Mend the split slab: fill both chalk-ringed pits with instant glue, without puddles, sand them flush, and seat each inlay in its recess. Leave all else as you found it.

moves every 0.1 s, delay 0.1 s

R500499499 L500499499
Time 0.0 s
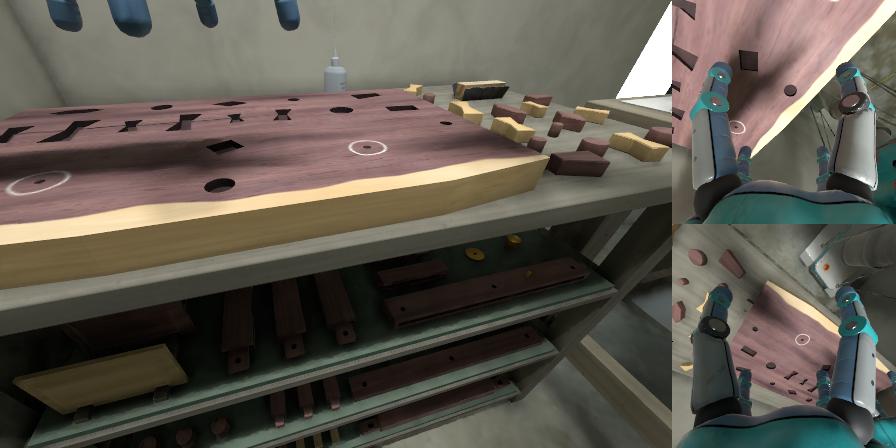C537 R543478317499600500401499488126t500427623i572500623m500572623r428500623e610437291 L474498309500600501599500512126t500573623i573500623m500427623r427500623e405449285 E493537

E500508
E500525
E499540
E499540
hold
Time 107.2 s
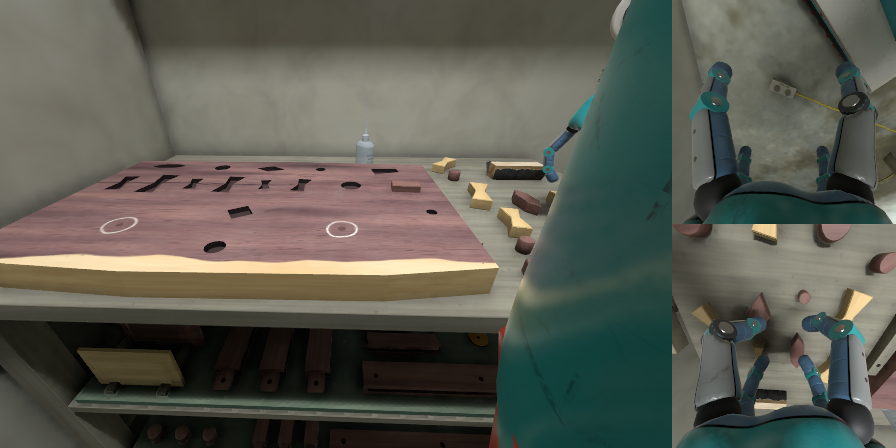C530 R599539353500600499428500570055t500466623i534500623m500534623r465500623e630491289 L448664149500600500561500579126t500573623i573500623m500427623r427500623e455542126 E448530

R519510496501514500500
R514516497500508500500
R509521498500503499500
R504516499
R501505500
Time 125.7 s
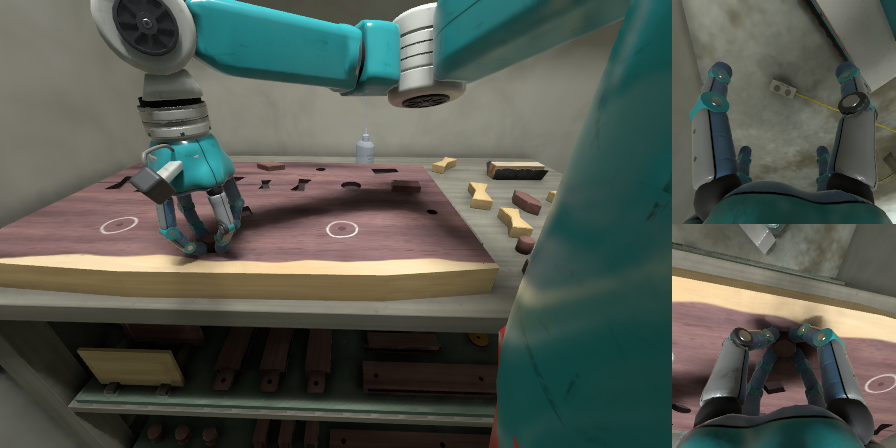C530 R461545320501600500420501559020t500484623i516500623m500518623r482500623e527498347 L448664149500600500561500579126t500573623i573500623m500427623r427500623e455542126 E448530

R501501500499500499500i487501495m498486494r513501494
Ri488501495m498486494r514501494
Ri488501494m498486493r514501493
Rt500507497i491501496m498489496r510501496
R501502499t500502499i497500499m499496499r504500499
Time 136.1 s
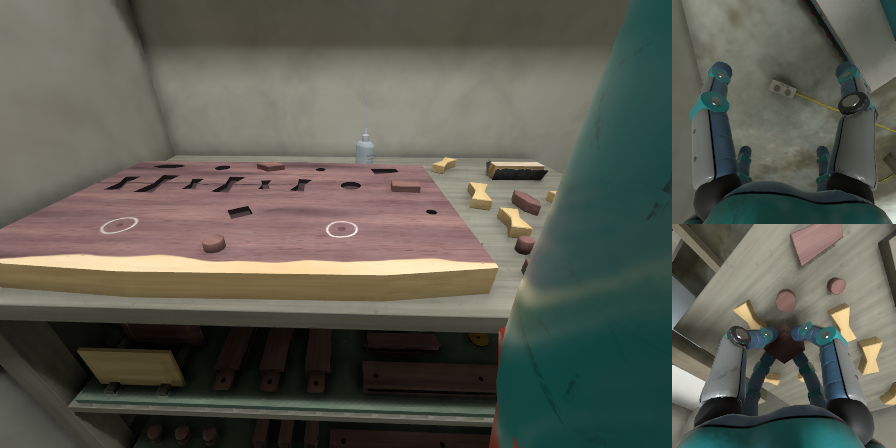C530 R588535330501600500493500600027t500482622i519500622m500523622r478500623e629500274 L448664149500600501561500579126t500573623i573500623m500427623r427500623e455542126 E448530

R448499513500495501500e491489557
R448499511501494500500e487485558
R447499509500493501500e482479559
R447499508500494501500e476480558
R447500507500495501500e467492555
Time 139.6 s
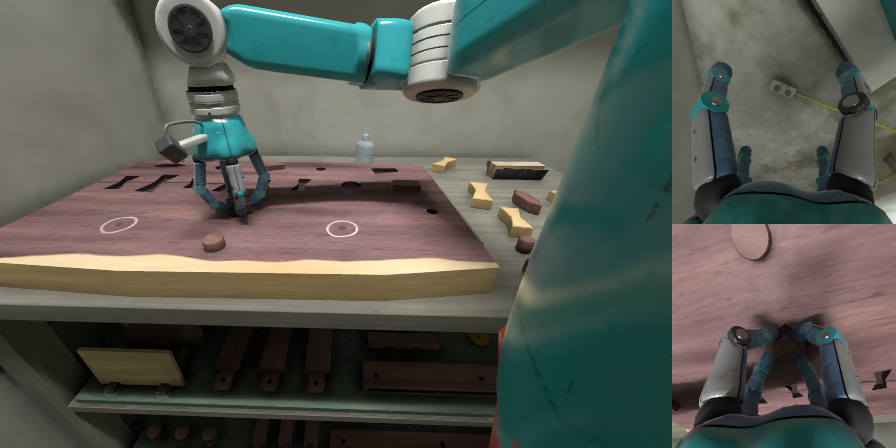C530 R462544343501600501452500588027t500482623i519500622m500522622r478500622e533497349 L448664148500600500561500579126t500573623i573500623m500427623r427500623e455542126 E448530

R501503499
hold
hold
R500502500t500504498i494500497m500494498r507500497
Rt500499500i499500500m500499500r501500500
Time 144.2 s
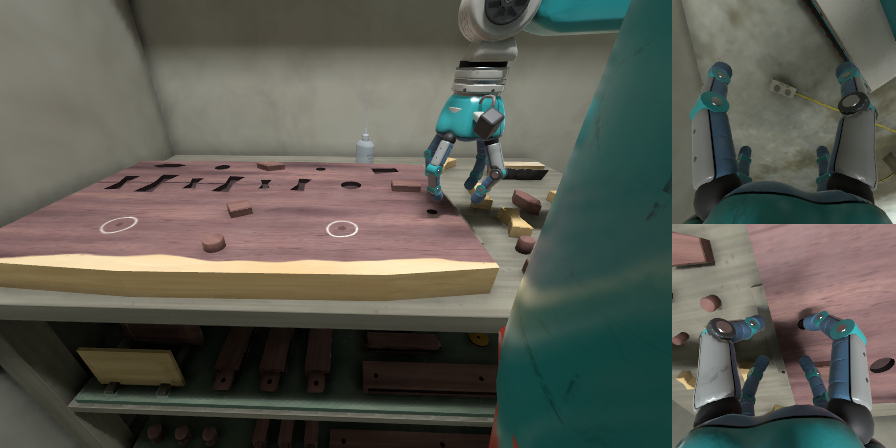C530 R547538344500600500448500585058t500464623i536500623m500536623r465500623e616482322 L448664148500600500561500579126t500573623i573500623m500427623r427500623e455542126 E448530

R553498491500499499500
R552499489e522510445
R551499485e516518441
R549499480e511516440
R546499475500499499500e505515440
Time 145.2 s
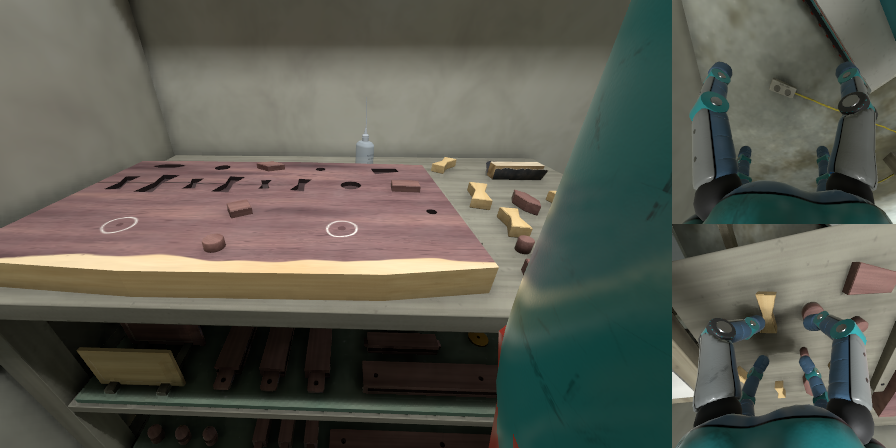C530 R599540324500600500445499584058t500464623i536500623m500536623r465500623e629497258 L448664149500600501561500579126t500573623i573500623m500427623r427500623e455542126 E448530

R505519496e492515489
R501508499e496508497
hold
hold
hold
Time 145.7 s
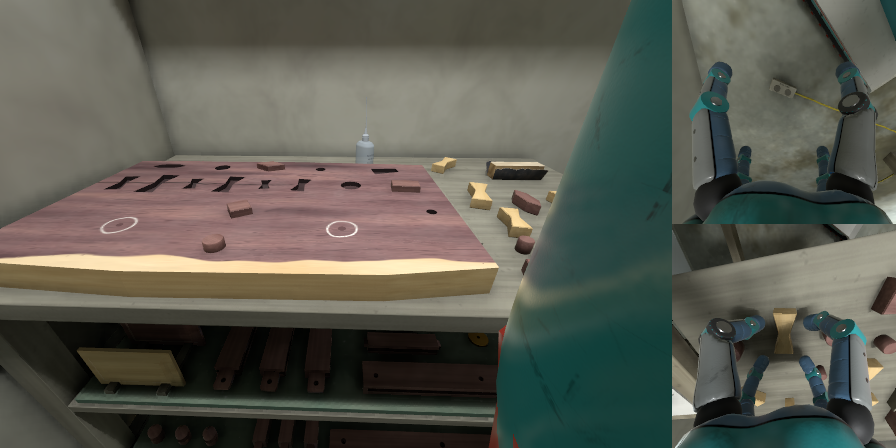C530 R603548321500600500445500584058t500464623i536500623m500536623r465500623e626502252 L448664148500600500561500579126t500573623i573500623m500427623r427500623e455542126 E448530

hold
hold
R499499501
hold
hold
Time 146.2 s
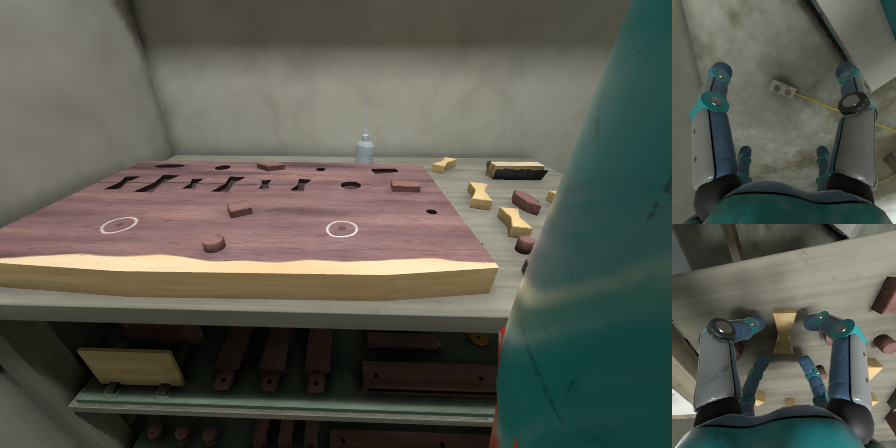C530 R603548321500600500445500584058t500464623i536500623m500536623r465500623e626502253 L448664148500600500561500579126t500573623i573500623m500427623r427500623e455542126 E448530

R500500500i499500500
R500505500t500505500i495500500m500496500r504500500
R499511500500501500500
R499512500i495500500m500496500r504500500
R500510500t500505500i495500500m500496500r504500500
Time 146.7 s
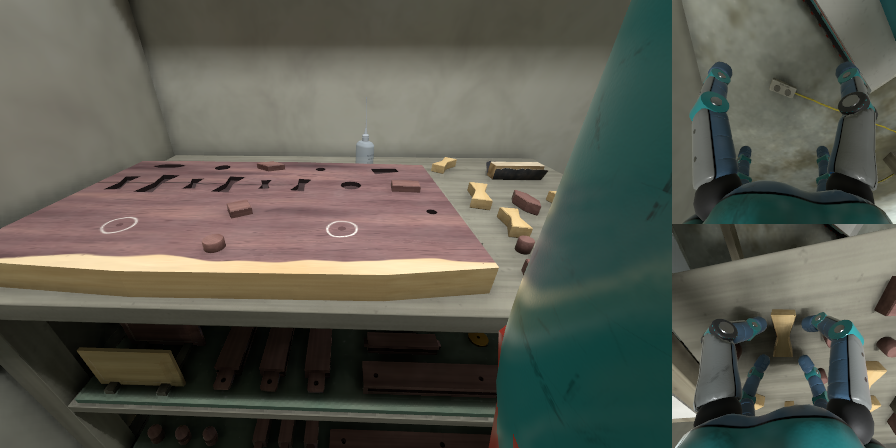C530 R602551321500600500446500584052t500468623i533500623m500533623r467500623e625503253 L448664149500600501561500579126t500573623i573500623m500427623r427500623e455542126 E448530

R500506500i495500500m500496500r504500500
Rt500504500i495500500m500496500r504500500
Rt500504500i495500500m500496500r504500500
Rt500504500i495500500m500496500r504500500
Rt500504500i495500500m500496500r504500500
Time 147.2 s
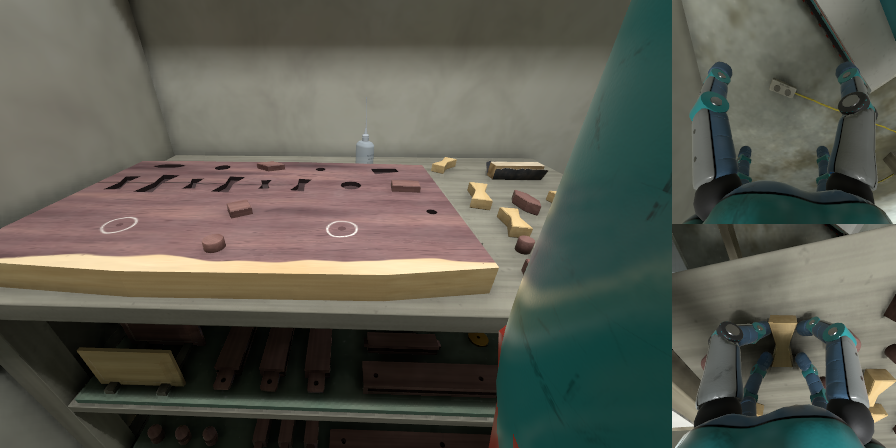C530 R602554321500600500446500584041t500473623i526500623m500528623r472500623e624504252 L448664149500600501561500579126t500573623i573500623m500427623r427500623e455542126 E448530

Rt500504500i495500500m500496500r504500500
Rt500502500i498500500m500496500r504500500
Rt500499500i501500500m500496500r504500500
Ri501500500m500496501r504500501
Rt500501500i498500499m500499500r501500500
Rt500506499i492500498m500495498r505500498
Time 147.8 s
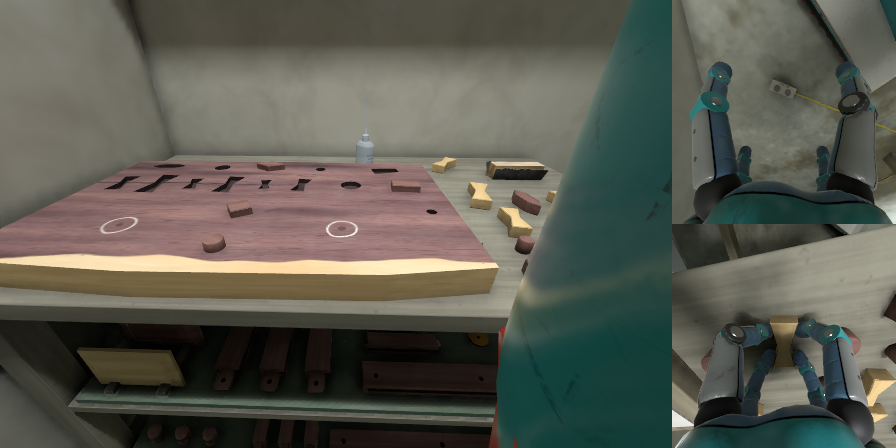C530 R602554321500600500446500584033t500476623i524500624m500522624r478500624e624504252 L448664148500600500561500579126t500573623i573500623m500427623r427500623e455542126 E448530

Rt500509497i487500495m500490495r510500495
Rt500510496i485500494m500487494r513500494
hold
R500496500i488500495m500491497r510500496
R500483500
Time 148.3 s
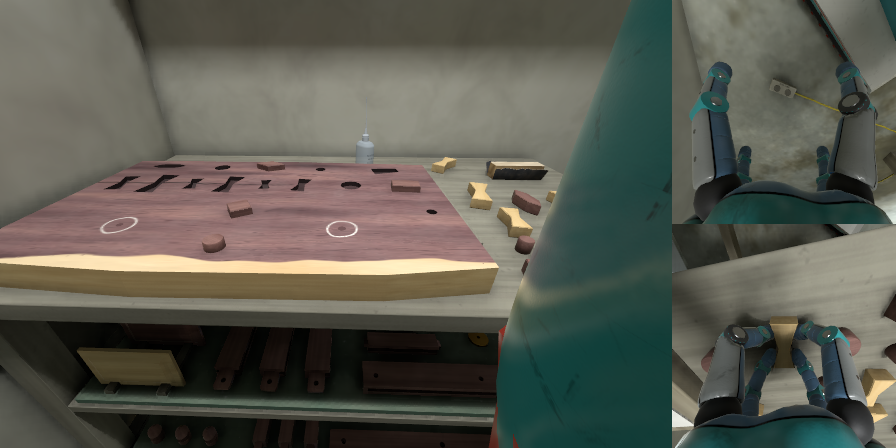C530 R602554321500600500446500584027t500479623i520500623m500519622r481500622e624504252 L448664149500600500561500579126t500573623i573500623m500427623r427500623e455542126 E448530

R498468501
R491459506
R482458511
R469472519
R459488526
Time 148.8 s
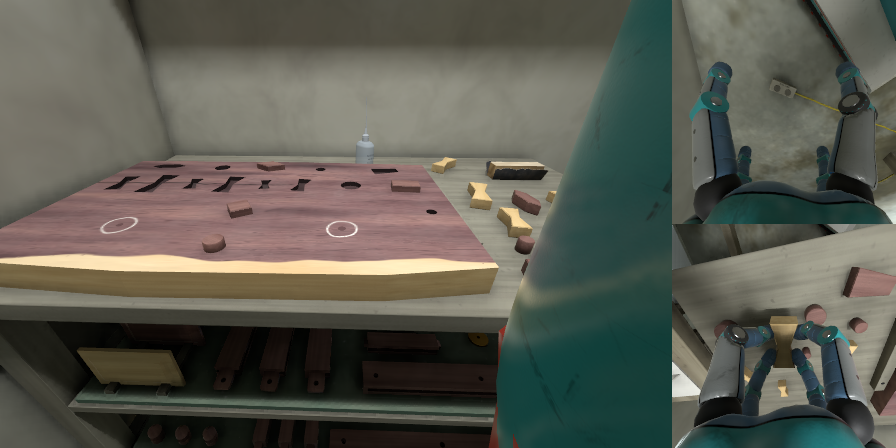C530 R597536324500600500446500584027t500479623i520500623m500519622r481500622e629498259 L448664149500600501561500579126t500573623i573500623m500427623r427500623e455542126 E448530

R455496529501500500500e499501560
R454498528e496493561
R454499527500499500500e491491562
R454499528e487484562
R453499527e482481560
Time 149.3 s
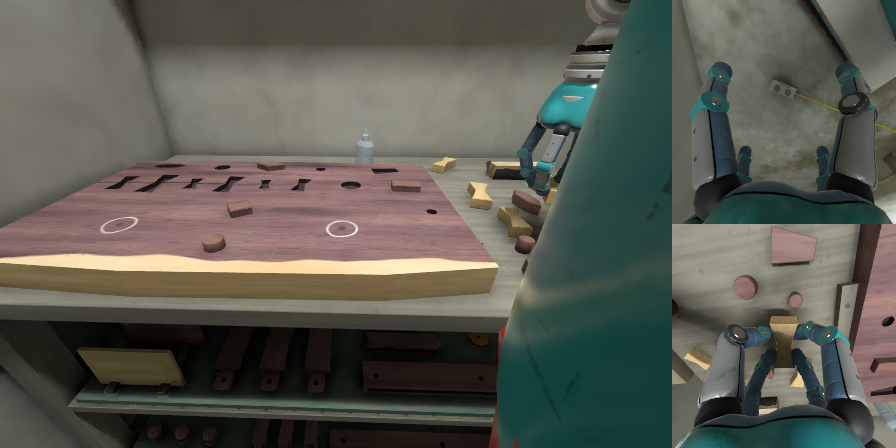C530 R572534340501600500445500584027t500479623i520500623m500519622r481500622e627496292 L448664148500600500561500579126t500573623i573500623m500427623r427500623e455542126 E448530

R452499525500499501500
R452499524
R452499523
R451499521
R451499520501499501500
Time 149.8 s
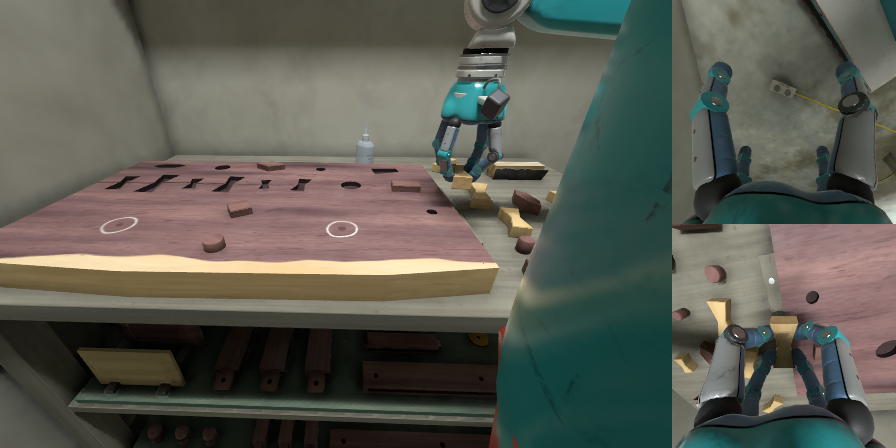C530 R545535353501600500444501583027t500479623i520500623m500519622r481500622e613488323 L448664148500600500561500579126t500573623i573500623m500427623r427500623e455542126 E448530

R453499518
R457499516e461493530
R456499514e460509525
R451499514e455518523
R447499514e449520521
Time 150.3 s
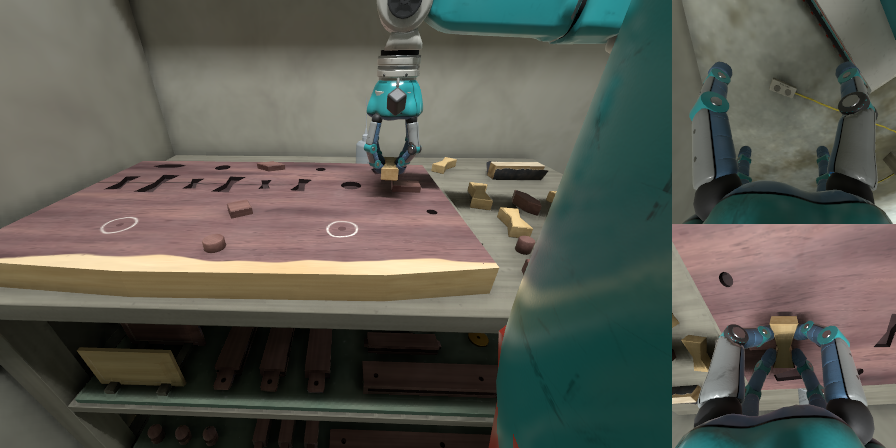C530 R519535362500600500444500583027t500479623i520500623m500519622r481500622e591484342 L448664148500600500561500579126t500573623i573500623m500427623r427500623e455542126 E448530

R447498513501499500500t500508496i487500494m499492496r509500496
R447498512
R447499513500499501500m499492496
R454501512500499501500m499492497r509501497
R464504509m499492497
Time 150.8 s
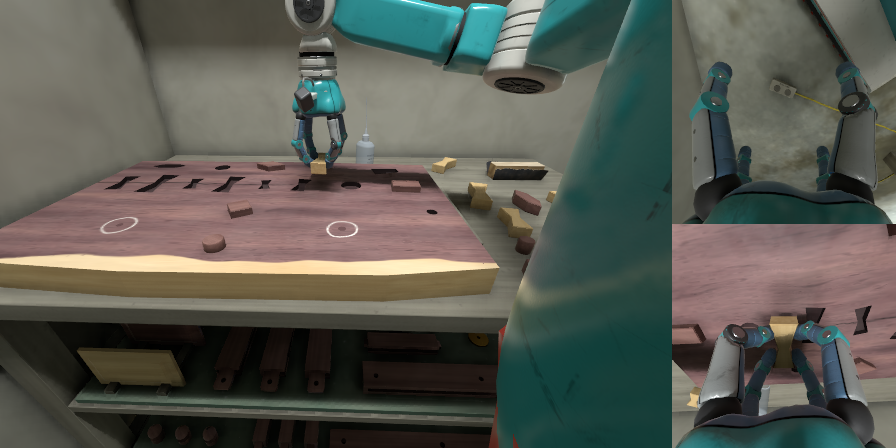C530 R490535369501600500442501582027t500479622i520500622m500519622r481500622e562494351 L449664148500600500561500579126t500573623i573500623m500427623r427500623e455542126 E448530

R478504505m499492497r509501497
R491502502i487501494m499492496r509501496
Ri487501494m499492496r509501496
Ri487501494m498492496r509501496
Ri487501494m498492497
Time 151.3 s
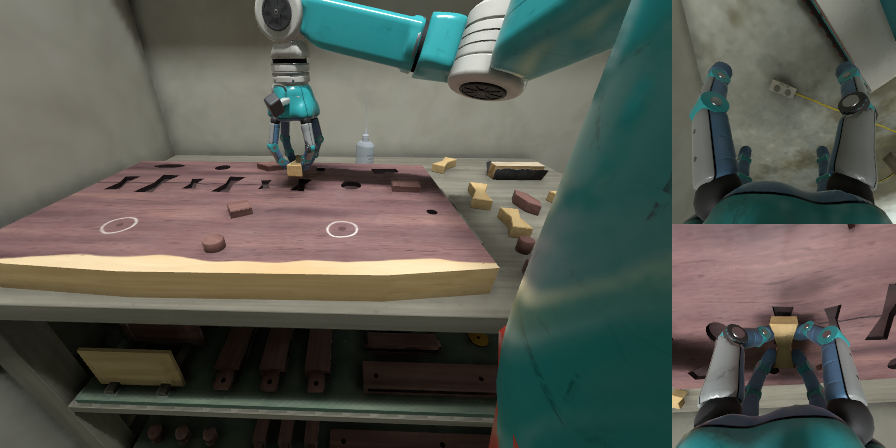C530 R482537371500600500442500582027t500479622i520500622m500520622r481500622e550496351 L448664148500600500561500579126t500573623i573500623m500427623r427500623e455542126 E448530

Ri487501494m498492497
Rt500509496i487501494m498492497
Ri487501494m498492497r508501496
Ri487501494m498492497r508501496
Ri487501494m498492497r508501497
Ri487501494m498492497r509501497
R501498500i487501494m498492497r509501497
Ri487501494m498492497r509501497
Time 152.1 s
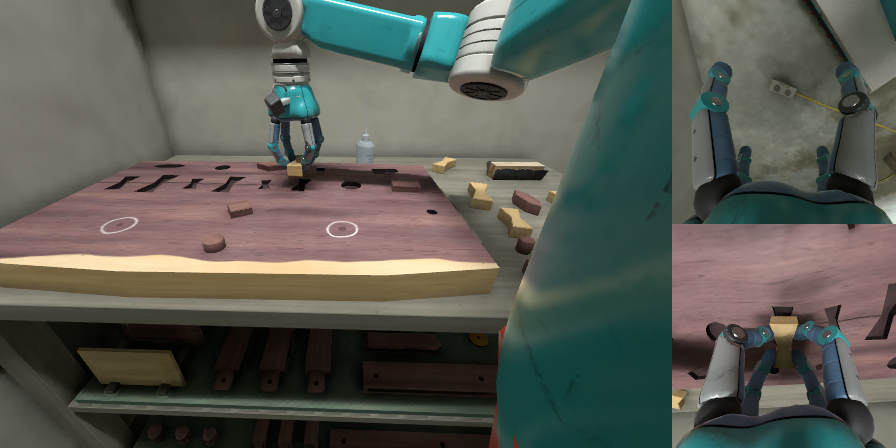C530 R482537372500600500442500582027t500479622i520500622m500520622r480500622e551496351 L448664148500600500561500579126t500573623i573500623m500427623r427500623e455542126 E448530

R501499499i487501494m498492497r509501496
Ri487501494m498492497r509501496
Ri487501494m498492497r509501496
R501500500i487501494m498492497r509501497
R501508498499500501500i487501494m498492497r509501497
R501515496498501502500i487501494m498492497r509501497
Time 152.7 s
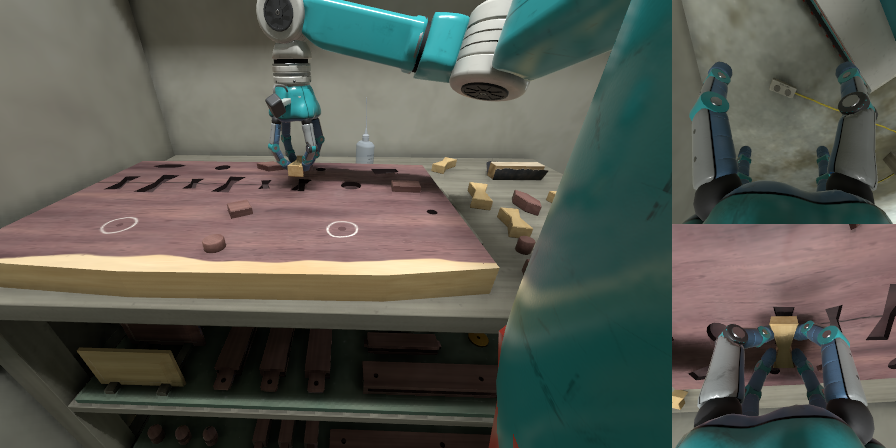C530 R482537371500600500442500582027t500479622i520500622m500520622r481500622e551496351 L448664148500600500561500579126t500573623i573500623m500427623r427500623e455542126 E448530

R501515497i487501494m498492497r509501496
R501511500i487501494m498492497r509501496
R501507502i487501494m498492497r509501496
R501504504i487501494m498492497r509501496
R500505502i487501494m498492497r508501497
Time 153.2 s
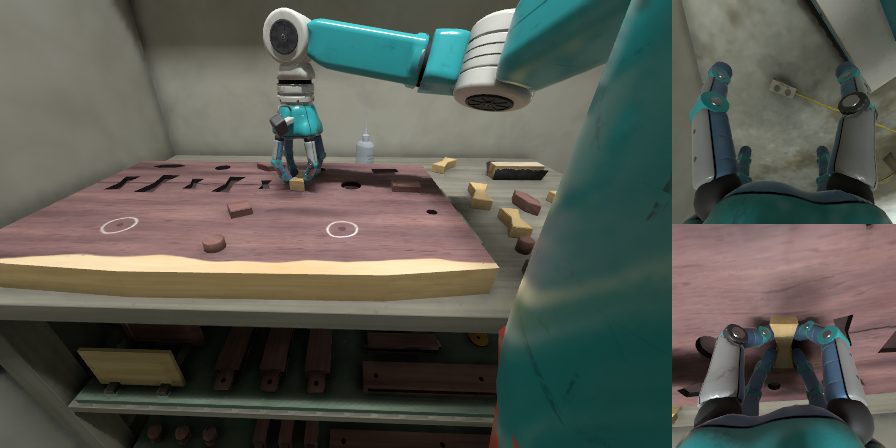C530 R483544371498600498443500582027t500480622i520500622m500520622r481500622e552499350 L448664149500600501561500579126t500573623i573500623m500427623r427500623e455542126 E448530

R500505500i487501494m498493497r508501497
R501501499i487501494m498492497r509501497
R501500499i487501494m498492497r508501497
Ri487501494m498492497r508501497
Ri487501494m498492497r508501497
Rt500506497i491501496m498494498r505501498
Rt500502499i497500499m500498499r502500499
R501501499t500499500i501500500m500501500r499500500
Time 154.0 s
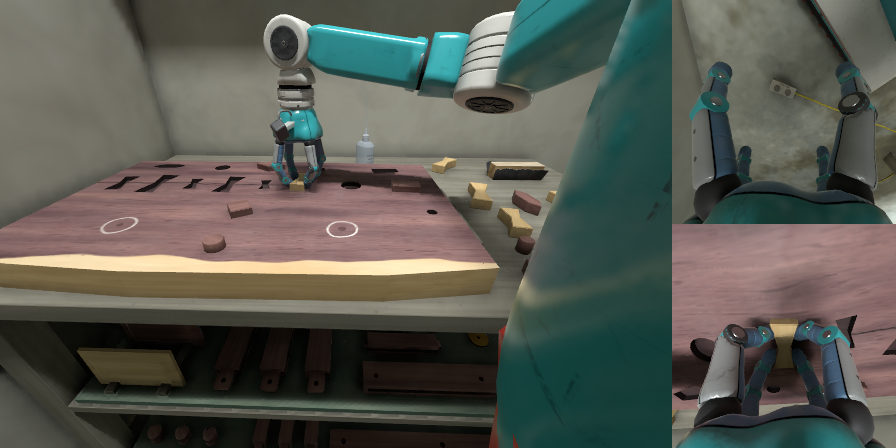C530 R483545371498600499443500582027t500479622i521500622m500520622r481500622e552500349 L448664148500600500561500579126t500573623i573500623m500427623r427500623e455542126 E448530

Rt500498500i502500500m500502500r498500500
R501500499t500497500i504500500m500504500r496500500
Rt500495500i505500500m500505500r494500500
R502496499t500492501i508500501m500508501r491500501
R508485498t500492501i508500501m500509501r490500501
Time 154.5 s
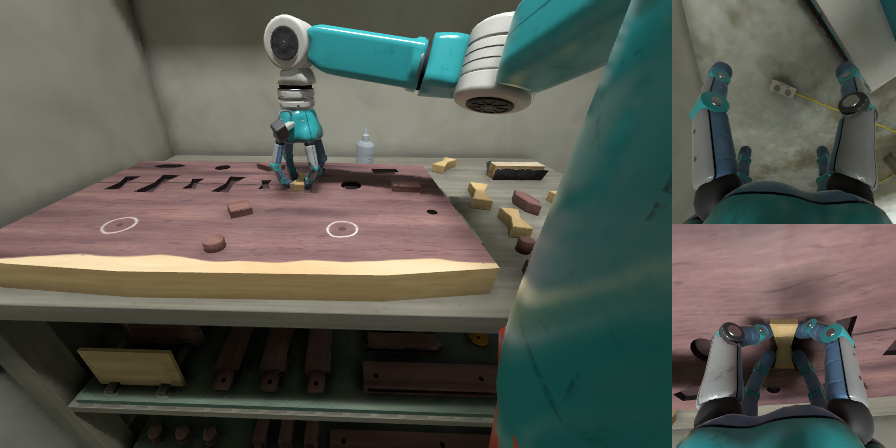C530 R483545371498600498443500582035t500475622i524500622m500524622r476500622e552500349 L449664148500600500561500579126t500573623i573500623m500427623r427500623e455542126 E448530

R517477496t500496501i507500501m500506501r494500501
R534482491i504500500r498500500
R548492487t500501500i501500500m500499500r501500500
R554497486i498500500
R553498486
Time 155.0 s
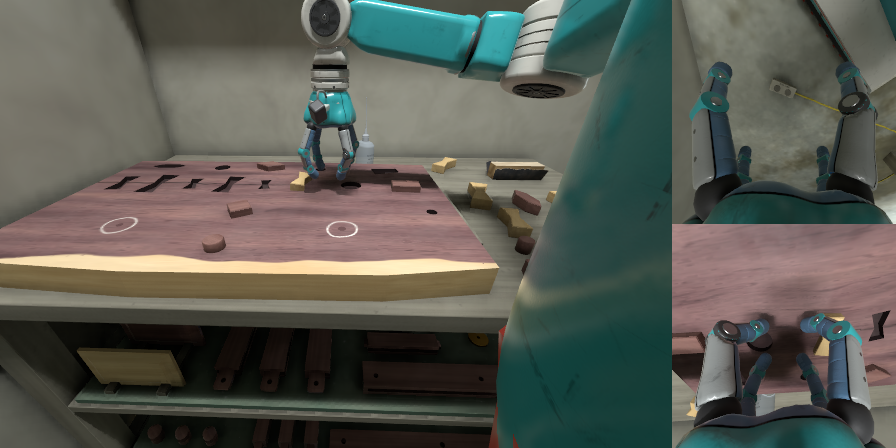C530 R500539367498600499443500582047t500470623i532500623m500530623r470500623e567495349 L448664148500600500561500579126t500573623i573500623m500427623r427500623e455542126 E448530

R553498486500500499500
R552499486e551465482
R546499488i499500500e542459482
R539499489e531463483
R536500489499499499500e530484480
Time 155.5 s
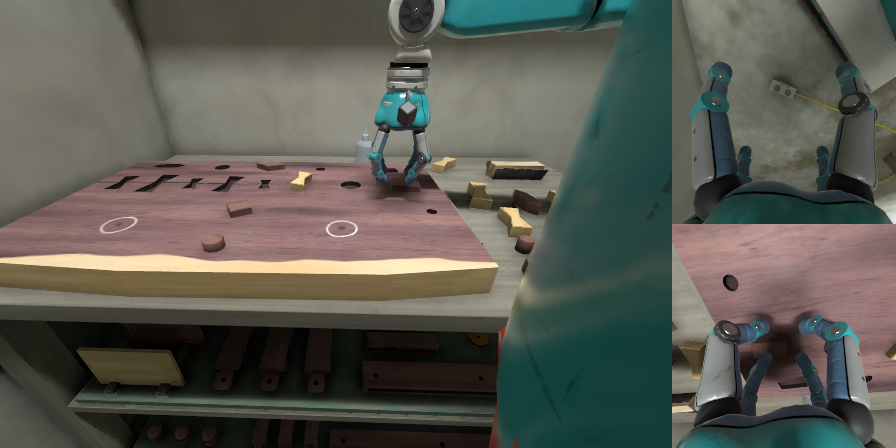C530 R527538360499600500443499582046t500470623i530500623m500530623r471500623e595479341 L448664148500600500561500579126t500573623i573500623m500427623r427500623e455542126 E448530

R539500489e534510473
R544500489e538519466
R549499488e538518460
R552498487
R553498486
